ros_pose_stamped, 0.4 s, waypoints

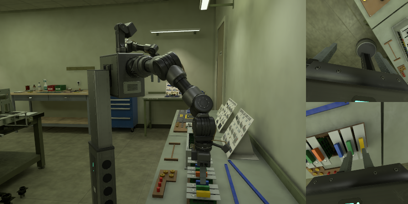R 34 -835 173, 0 1 -100, -62 -78 -1, 28. L 520 361 478, 0 0 -100, 0 -100 0, 110. Base. Camera -549 -1492 605, 48 86 -15, 87 -49 -2
right_pose: {position: {x: 0.0336, y: -0.8347, z: 0.1735}, orientation: {x: -0.944, y: 0.331, z: 0.000, w: 0.004}}
right_gripper: {position: 0.0281}
left_pose: {position: {x: 0.5202, y: 0.3610, z: 0.4780}, orientation: {x: 1.000, y: 0.000, z: 0.000, w: 0.000}}
left_gripper: {position: 0.1100}
base: {forward: 0.0000, left: 0.0000, turn_left: 0.000}

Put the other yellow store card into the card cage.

right_pose: {position: {x: 0.0200, y: -0.8527, z: 0.1561}, orientation: {x: -0.945, y: 0.326, z: 0.004, w: -0.007}}
left_pose: {position: {x: 0.5202, y: 0.3612, z: 0.4778}, orientation: {x: 1.000, y: 0.001, z: 0.000, w: 0.000}}
